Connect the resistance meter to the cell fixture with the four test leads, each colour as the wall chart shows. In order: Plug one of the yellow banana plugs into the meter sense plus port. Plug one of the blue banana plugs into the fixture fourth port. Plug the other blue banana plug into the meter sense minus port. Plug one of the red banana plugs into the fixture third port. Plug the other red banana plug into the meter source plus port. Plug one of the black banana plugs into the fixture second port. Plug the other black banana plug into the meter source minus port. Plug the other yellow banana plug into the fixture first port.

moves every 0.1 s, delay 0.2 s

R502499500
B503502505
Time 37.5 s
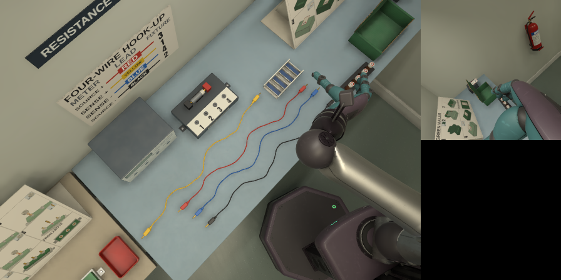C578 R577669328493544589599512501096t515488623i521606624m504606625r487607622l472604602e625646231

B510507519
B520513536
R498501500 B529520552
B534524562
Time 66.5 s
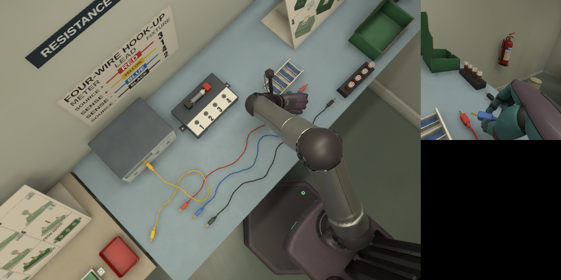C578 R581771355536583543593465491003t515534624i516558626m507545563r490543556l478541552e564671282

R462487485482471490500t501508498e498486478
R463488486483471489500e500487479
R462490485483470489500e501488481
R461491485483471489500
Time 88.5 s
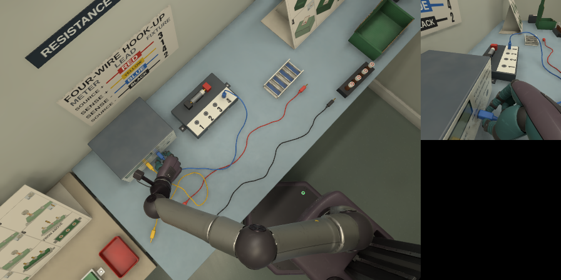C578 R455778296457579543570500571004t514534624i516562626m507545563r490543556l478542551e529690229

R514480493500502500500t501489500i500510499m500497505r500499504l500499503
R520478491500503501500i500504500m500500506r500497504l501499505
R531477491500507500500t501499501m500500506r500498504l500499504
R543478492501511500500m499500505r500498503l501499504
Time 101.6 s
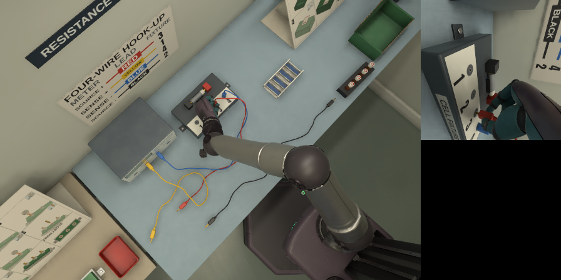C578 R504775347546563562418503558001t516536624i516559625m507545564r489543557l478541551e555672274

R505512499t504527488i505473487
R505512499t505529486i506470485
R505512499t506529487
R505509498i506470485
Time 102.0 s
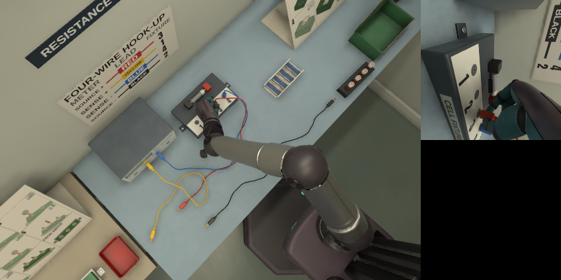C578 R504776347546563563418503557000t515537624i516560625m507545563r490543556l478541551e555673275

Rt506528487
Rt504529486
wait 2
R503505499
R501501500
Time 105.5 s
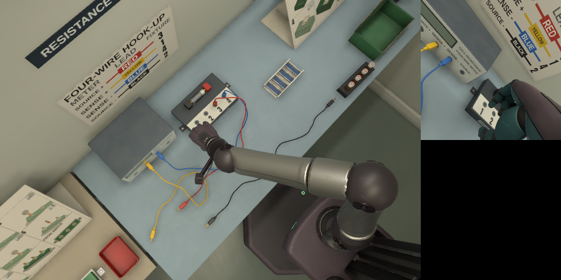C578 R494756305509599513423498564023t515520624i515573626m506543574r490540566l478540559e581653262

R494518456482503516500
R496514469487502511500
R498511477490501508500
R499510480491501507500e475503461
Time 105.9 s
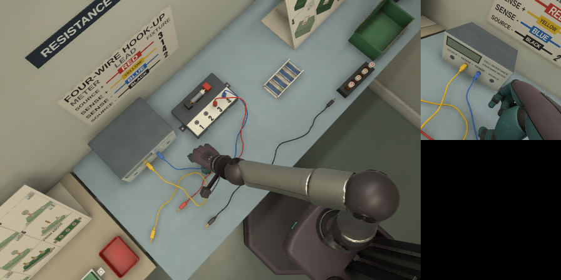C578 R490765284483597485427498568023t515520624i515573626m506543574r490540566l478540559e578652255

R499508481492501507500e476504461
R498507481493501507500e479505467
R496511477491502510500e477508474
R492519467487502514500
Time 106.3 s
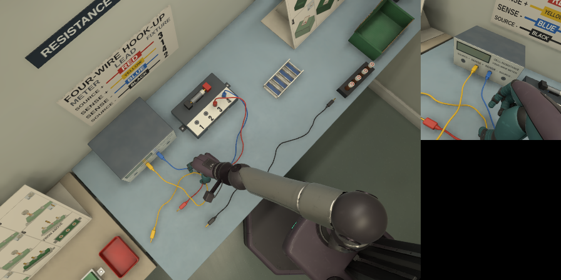C578 R489768276476594475428500569023t515520624i515573626m506543574r490540566l478540559e571653243

R489526462485503516500
R487529464486503515500
R489527473489502512500
R492523482492502508500
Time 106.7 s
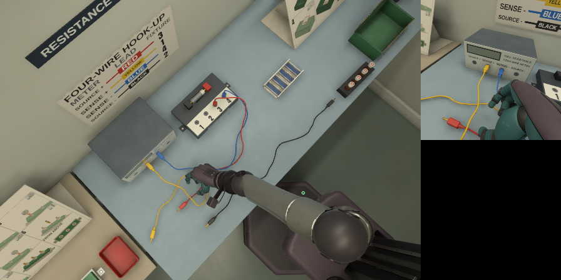C578 R485774265463585463429500571023t515520624i515573626m506543574r490540566l478540559e559658236

R495515490495501505500
R497508494
hold
hold
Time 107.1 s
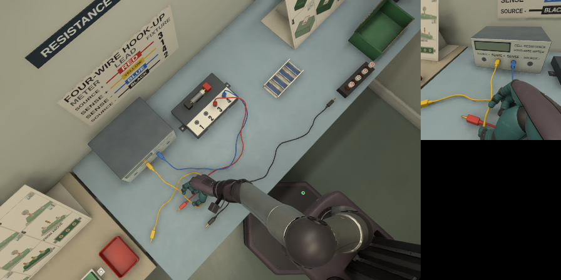C578 R482781259455578457431500572023t515520624i515573626m506543574r490540566l478540559e552663235

hold
hold
R499501498t500505500i500494500
R497503495
R493507491i500494500
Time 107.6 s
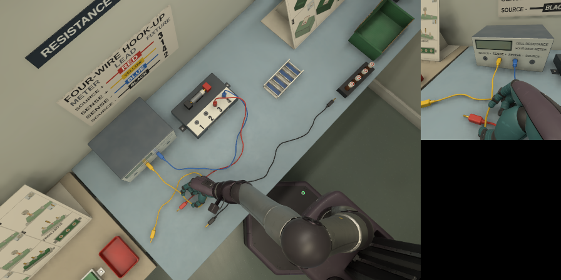C578 R481782259454577456431500572021t515521624i515572626m506543574r490540566l478540559e551665234

R491510490t500501500i500498499
R491512490t501507499i501491498m500500499r500500499l501500499
R493512492t500502500i500499500m500500501r500500499l501499500
R496509495500500501500t500506499i500494499m500501500
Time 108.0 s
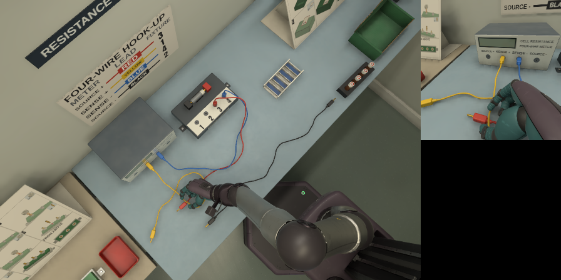C578 R479784256454577456431500572015t515525624i516567625m506543574r490540566l478540559e549666233

R499507498t499498501i499504501m500501501r500500501l500500501
R500503499
hold
hold
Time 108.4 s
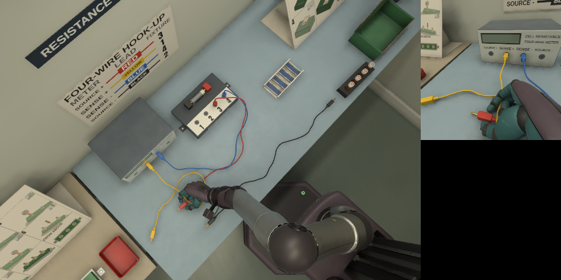C578 R477787254454577456431500572010t516529624i515565625m506544574r490540566l479539559e545669231

R501500499t499504500i500495500
hold
Rt499505500i500494500
Rt499505500i500494500
R502499500t499505500i501494500
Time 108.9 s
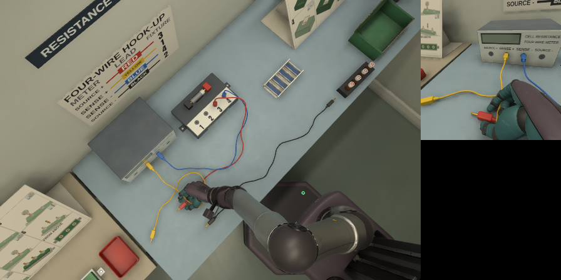C578 R477787254454577456431500572008t516531624i515563626m506544574r490540567l479539560e545670231

Rt499503500i501493500
Rt500508498i502491498m500499499r500500499l500500499
Rt500514496i502485495m500500497r500500497l500500497
R501500500t500515496i502485495l501500497
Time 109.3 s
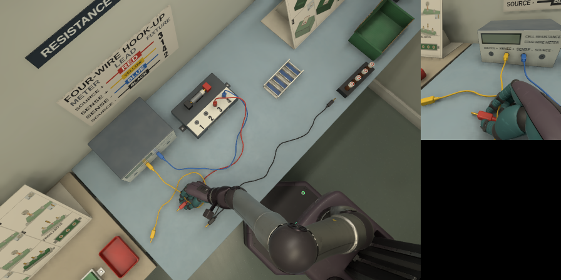C578 R477787254454577456431500572003t516533625i516559627m506544574r490540567l479539560e545670231

Rt500512497i502489496m500500497r500500497
Rm500500497r500500497l501501498
Rt500514496i502487496m500500497r500500497l500500498
Rt500515495i502485495m500500497r500500497l500500498
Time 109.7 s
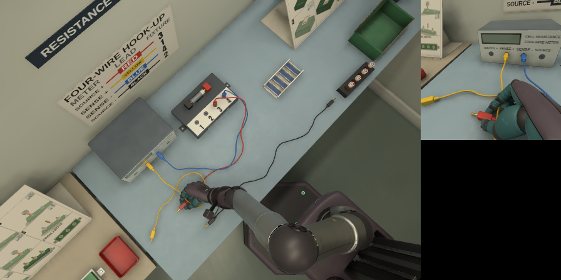C578 R477787254454577456431500572002t516534625i516558627m506544571r490540564l479539557e545670231

Rt500517494i502483494m500500497r500500497l500500498
Rt501519494i503481493m500500497l500501498
R501497500500501500500t501521493i504479492m500500497r500501497l500501498
R501493500m500500497l500501498
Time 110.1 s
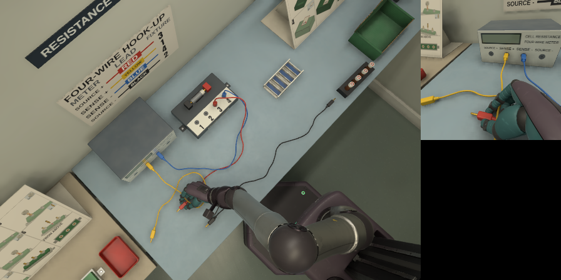C578 R477787254454577456431500572001t516534625i516558626m506544567r490540559l479540554e545670231

R500487500500503500500t501518494i500481493
R498480501500505500500t503512497i492489496m500501498r499501499l500501499
R495477503500510500500t505509498i491491497m500501499e516488480
R493479504500514500500i496488496r499502499e512496460
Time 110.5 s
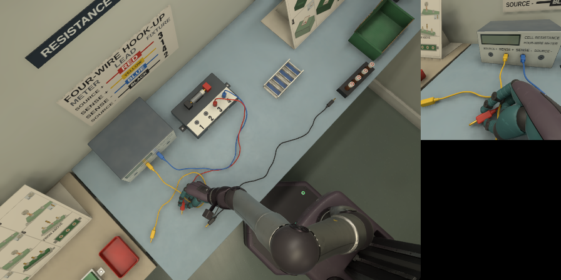C578 R477785254453577457432500573000t510537624i524556627m506544563r490541557l478541552e548667230

R490481504500519500500t505512497m500500501e507510431
R486481505500524500500i502486495r500501500e505524411
R482480506501529500500t503515495i503484494e507532408
R479479506501532501500t503517495i503482494e509534420
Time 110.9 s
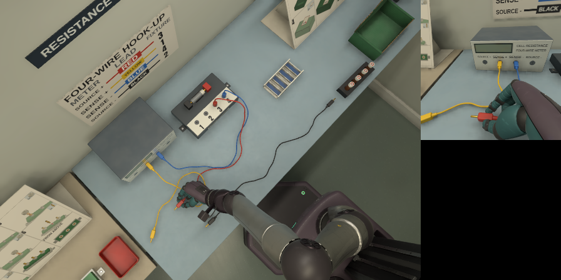C578 R474779256448577464445501583002t513534625i516558627m506545563r490543556l478542551e551668213

R478480507501534501500t503519494i503481493m500500499
R477483507501535501500t503521493i503479492r500500499
R476487507501535501500t504522492i504477491
R476492508501535500500i504478491e489522489
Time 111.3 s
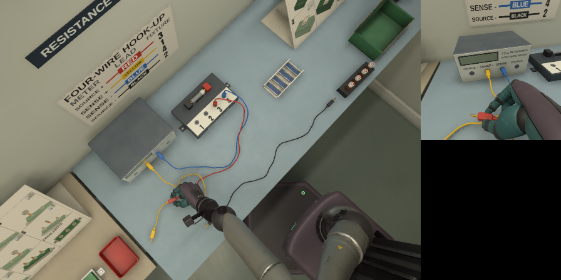C578 R467773259439578484476501597002t513534625i516557627m506545563r490543556l478542551e554678192

R475497508501535500500e480519503
R475501509501535500500t503516495i501483494e473518515
R474504510501535500500t503515496i500485495e466521523
R475507510500534500500t503513496i501486495e462524531
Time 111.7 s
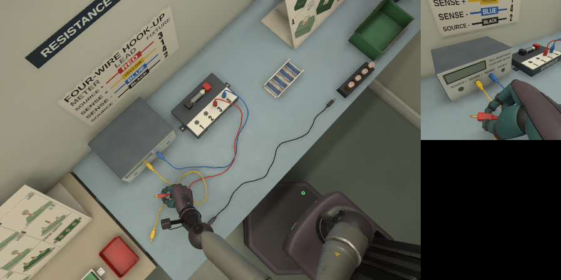C578 R459771262438578509515500599001t513535625i518557627m506545563r490543556l478542551e549684190

R475509510500532500500t504515496i503484495e460529536
R476510512500529500500t503513496i502486495e460533539
R477511514500525500500t503516496i502484495e463535540
R479512515500519500500t503514496i502486495e468534539
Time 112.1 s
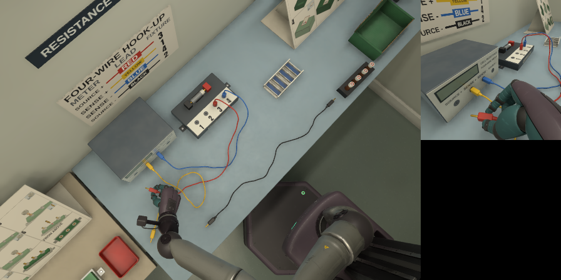C578 R451773265444578529547500588002t513534625i516558627m506545563r490543556l478542551e540690197

R482512515500514500500t503513496i502487496e474531536
R487509512500509500500e481524529
R491506509e487517521
R496503505m500500501
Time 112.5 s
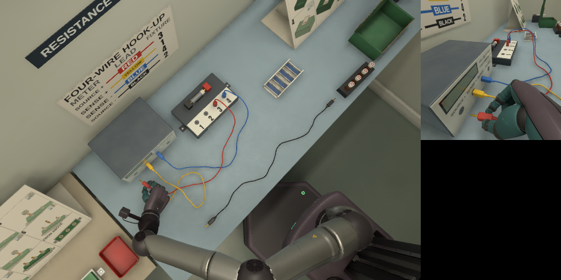C578 R443778271454578543568499573002t514534625i516558627m506545563r490543556l478542551e527702212

R499501503500501501500t502512497r500500501
hold
hold
hold
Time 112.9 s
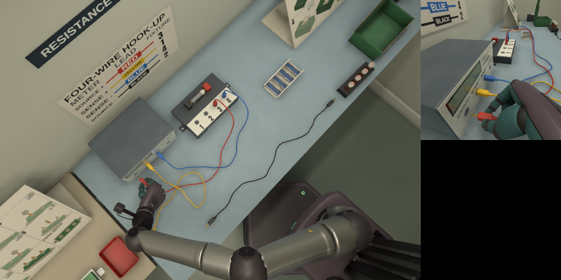C578 R441779272455578544570500571002t514534625i516558627m506545563r490543556l478542551e526704215

R501499500
hold
R500499501500502500500
R498499502501506501500e493512511
R497499503501507501500
R498498503501506501500e493511515
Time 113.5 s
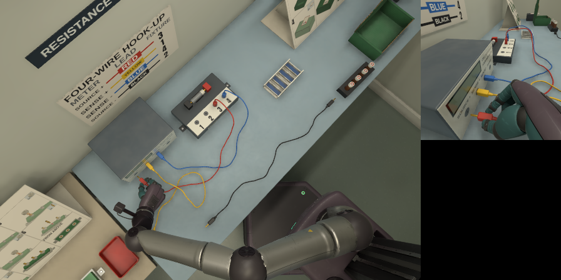C578 R441779273456577545571500570002t514534625i516558627m506545564r490543557l478542551e525706216

R498498503
R499498503
R498499504e497504511
R498499504e497504511
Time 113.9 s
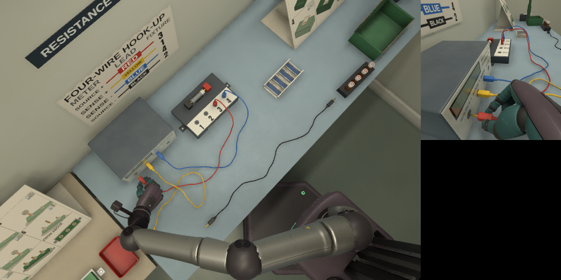C578 R440779274458577548575500566002t514534625i516558627m506545564r490543557l478542551e523708220

R498499504e499503510
hold
hold
Rt502515496i503485495r500500499
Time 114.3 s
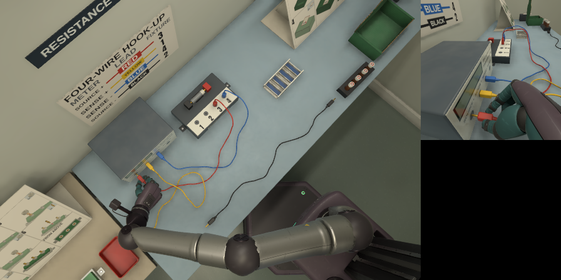C578 R439779275458577548575500566002t513534625i516558627m506545564r490543557l478542551e523709223

Rt502516495i503483494m500500499
Rt502518494i503481493r500501499
R500499501t504523491i504476490
R497499503t505533486i506467484m500500501
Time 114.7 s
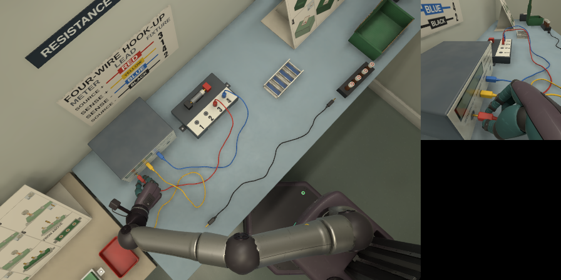C578 R439779275458577548575500566002t513535625i516558627m506545563r490542556l478542551e523709223

R495499505t506536484i508464481e496510508
R493500506t506535483i507463480m501500500e496511512
R492500507m500500499e496512513
R492500506e497512512
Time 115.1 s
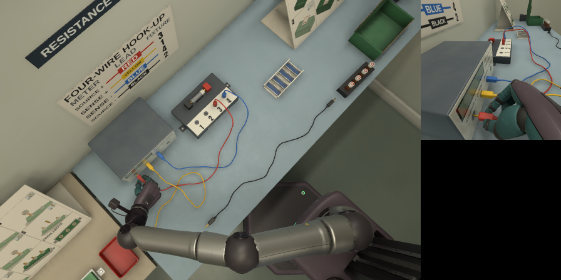C578 R438779276458577549575500566001t512536625i516558627m506545564r490543556l478542551e522711225

R491500507e497513512
R491501507t508533485e498512511
R492501507e497511510
R494501506500499501500
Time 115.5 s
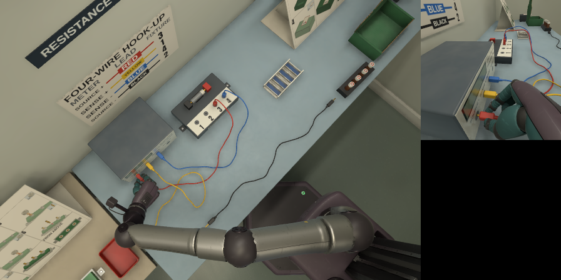C578 R436779276459577549576499565000t511538624i516559627m506545563r490543556l478542551e521713228

R495501505
hold
hold
hold
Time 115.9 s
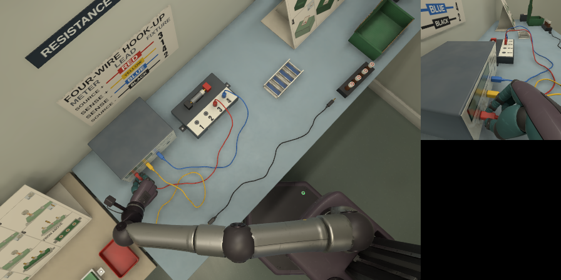C578 R435779277459577549576500565000t510538624i516559627m506545563r490543556l478542551e520714229

R498500503
R500499501
R502499499
R503499497t509533484i507462480
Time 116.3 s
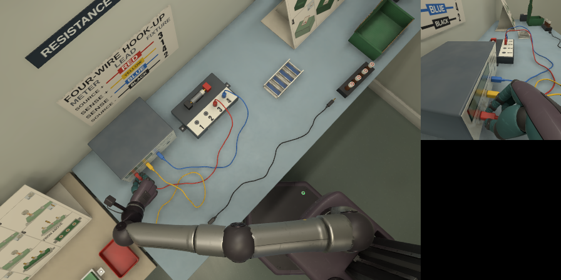C578 R435778277458577549576500565000t510537624i516559627m506545563r490543556l478542551e521713229

hold
hold
hold
hold
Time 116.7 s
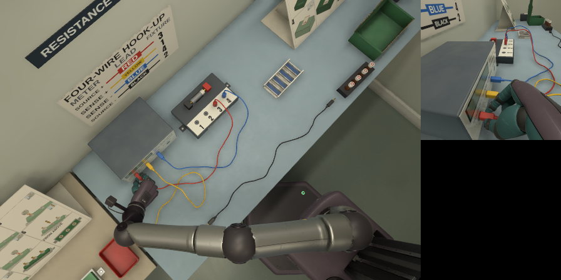C578 R436778277458577549576500566000t511537624i516559627m506545563r490543556l478542551e521711229

R501499500t504518494i503480493
R501498501t499500500i500499500
R502496500t500498500i500502500
R503493499t500496500i499503499
R506489497t502491499i499508498m500500502r500499502l500499501
R509484494t503482499i499517497m500501504r500500504l500500503
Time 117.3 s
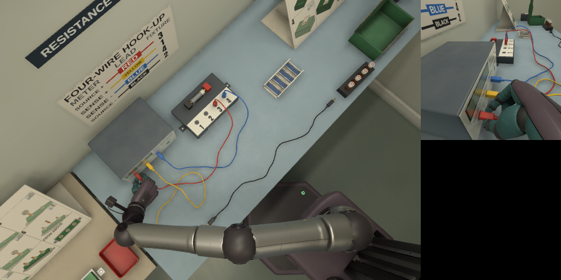C578 R436778277458577548575500566003t510535625i516561628m506545563r490543556l478542551e521711228

R515481493500501500500t503487500i499512499m500500505r500499504l500499503
R522478494500503500500t502494500i499505500m500498508l501498506
R535478496500506500500m500498507r500497504
R548479498500509500500t501501500i500498500r500498504
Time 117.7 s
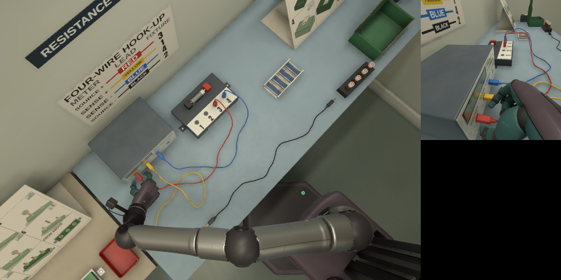C578 R438773275458577548575500566025t514520624i515575625m506545568r490542560l478541554e524703227

R562481501500513500500m500500502r500499505l500500502e524454492
R572483504500515500500r500500502e527453494
R578484507500517500500r500500502e529455496
R582485508499518499500e531457499
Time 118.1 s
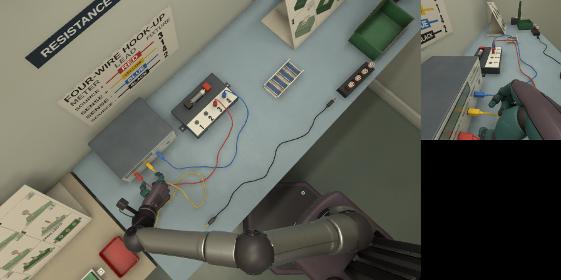C578 R451768275461576552580500560023t515520624i515574625m506543573r490540564l479539559e529692225

R584486509500519499500
R584487510499519499500
R584489512500519500500
R582491516500520500500
